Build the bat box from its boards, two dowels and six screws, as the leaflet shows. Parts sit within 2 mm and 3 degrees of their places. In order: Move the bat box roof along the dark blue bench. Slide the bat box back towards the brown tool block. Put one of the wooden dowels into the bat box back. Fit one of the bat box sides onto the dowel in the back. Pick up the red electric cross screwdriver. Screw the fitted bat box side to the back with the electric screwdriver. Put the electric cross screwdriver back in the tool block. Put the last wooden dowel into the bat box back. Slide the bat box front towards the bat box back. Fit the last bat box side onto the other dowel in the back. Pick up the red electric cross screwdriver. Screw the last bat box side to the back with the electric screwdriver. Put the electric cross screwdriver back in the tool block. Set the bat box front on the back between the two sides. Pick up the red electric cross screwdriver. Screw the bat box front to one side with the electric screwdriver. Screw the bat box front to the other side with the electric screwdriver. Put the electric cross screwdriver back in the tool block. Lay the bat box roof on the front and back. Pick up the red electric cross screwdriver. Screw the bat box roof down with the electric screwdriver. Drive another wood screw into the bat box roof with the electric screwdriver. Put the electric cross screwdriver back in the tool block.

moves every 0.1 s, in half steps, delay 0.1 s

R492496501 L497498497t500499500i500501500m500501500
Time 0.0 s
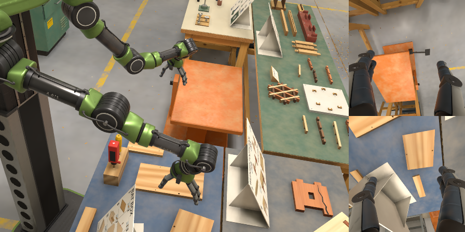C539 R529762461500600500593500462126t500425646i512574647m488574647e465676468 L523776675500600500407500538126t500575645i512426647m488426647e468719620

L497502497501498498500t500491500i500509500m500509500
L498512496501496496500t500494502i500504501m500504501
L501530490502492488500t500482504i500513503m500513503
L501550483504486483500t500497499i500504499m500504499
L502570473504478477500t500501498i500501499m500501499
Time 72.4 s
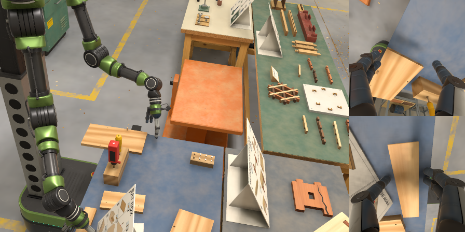C539 R435823446499600500401499514070t500456646i512543647m488543647e389733523 L500802595495600492534494406111t500565646i512436646m488436646e419736653

hold
Rt500504500i500496500m500496500
Rt500505500i500495500
Ri500495500m500495500
Rt500505500i500495500m500495500
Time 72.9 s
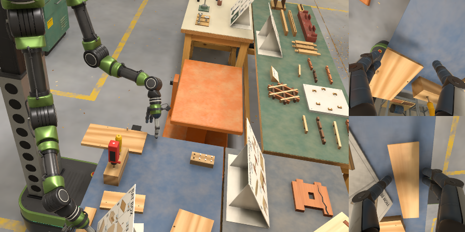C539 R435823446499600500401500514062t500460646i512539647m488539647e389733523 L500802595495600492534494406111t500565646i512436646m488436646e419736653

Rt500505500i500495500m500495500
Rt500505500i500495500m500495500
Rt500505500i500495500m500495500
Rt500505500i500495500m500494500
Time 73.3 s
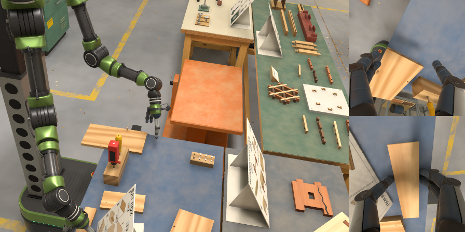C539 R435823446499600500401499514051t500466646i512533647m488534647e389733523 L500802595495600492534494406111t500565646i512436646m488436646e419736653

Rt500505500i500495500m500494500
Rt500501500i500499500m500494500
Rt500507498i500495499m500494499
Rt500521494i500484496m500484496
Rt500534486i500474491m500474491
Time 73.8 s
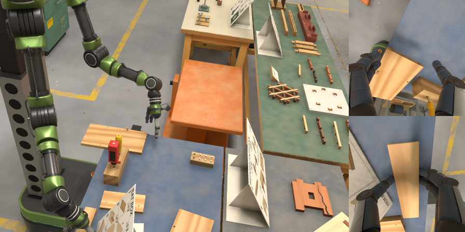C539 R435823446499600500401499514046t500468646i512531647m488531647e389733523 L500802595495600492534494406111t500565646i512436646m488436646e419736653

Rt500536484i500471490m500471490
Ri500470490m500470490
Rm500470489
hold
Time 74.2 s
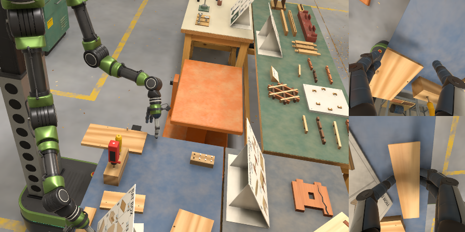C539 R435823446499600500401499514043t500471644i512531646m488530647e389733523 L500802595495600492534494406111t500565646i512436646m488436646e419736653

hold
R499492502 L504490501499498502500t500492500i500509501m500510501
R499482502 L510478501500496503500t500489500i500513501m500513501
R500464500 L524454499503492505500t500489500i500512500m500513500
R500448497500498503500 L538430498505490507500t500489500i500511500m500511500
R506434487500492506500 L554406498508488509500t500489500i500511500m500511500
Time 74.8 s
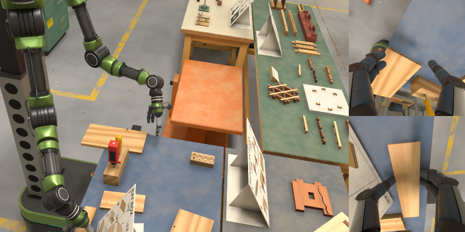C539 R435819446499600500401499514043t500471644i512531646m488530647e389734525 L503797594492599493537496407084t500552646i512450647m488451647e422735652

R511426475500484513500 L564388499509486511500t500489500i500511500m500512500
R517422462499474520500 L569378499510484513500t500489500i500511500m500512500
R519424453496468526500 L571374497510484513500t500489500i500512500m500512500
R518424447494464529500 L571374497510486513500t500488500i500512500m500511500
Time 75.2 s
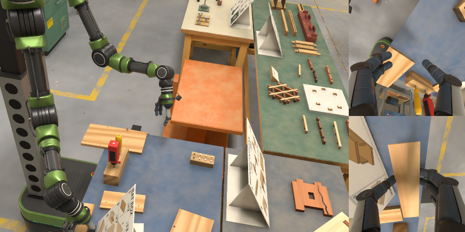C539 R437808441490600498400490502043t500471644i512531646m488530647e392731520 L513778594486599496545503411057t500538646i512464647m488465647e435729647

R517426446491464532500 L569374499510486513500t500495500i500505500m500505500
R514424449488464532500 L569372499508488512500t500494500i500504500m500504500
R513424451487464534500 L567372499507486514500t500493499i500506499m500506499
R512422455486464532500 L567370499505486512500t500497500i500502500m500502500
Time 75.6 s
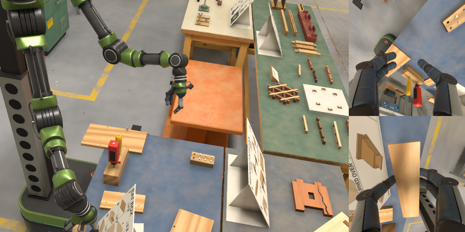C539 R440796432474596489405472483043t500471644i512531646m488530647e399726512 L525758593479598500551511414040t500529646i512472647m488472647e449719642

R513424456486464532500 L564372499507486511500
R514424459486464532500 L558380499508486509500i500499500
R515422460486464532500 L550396500506488508500t500501500m500499500
R516422466487464534500 L537420500505490507500
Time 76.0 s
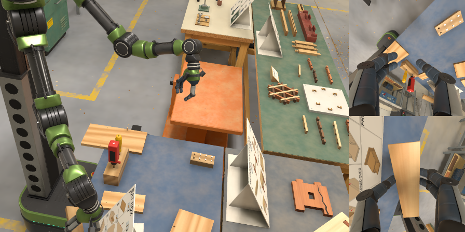C539 R442784424461588474417454468043t500471644i512531646m488530647e405721508 L535739593473596502556517419039t500529646i512472647m488473647e462705638

R517422470486464535500 L524444502
R522422474486464535500 L512468502502496501500
R524424478486466535500
R527424481487466534500
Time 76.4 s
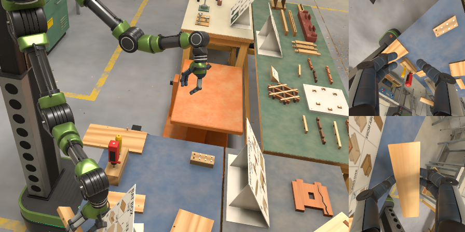C539 R445772418452577459435437457043t500471644i512531646m488530647e411718506 L538732593471596502559519421040t500529646i512472647m488472647e466699637

R529426485487466534500 L497498503
R532426487489466535500t500534486
R535430493489464535500
R537432497489464535500
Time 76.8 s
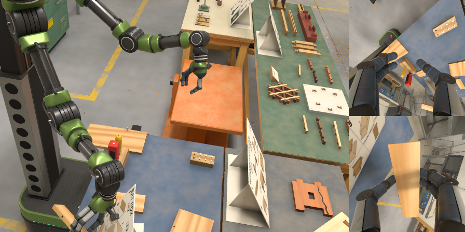C539 R450760415448564444458423451043t500470644i512531646m488530647e417714506 L538732593471596502559519421040t500529646i512472647m488472647e466699637

R540434502489464535500
R543438508490466536500
R546440510492466538500
R548446514493466536500
